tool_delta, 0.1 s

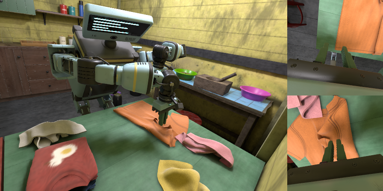R 132 366 541, 5 100 5, -76 7 -65, 9. L 105 292 807, 0 100 0, -76 0 -65, 36. Base. Camera 1203, 5 41 91, 99 -12 0

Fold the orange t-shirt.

R502518505494500500497 L500500500
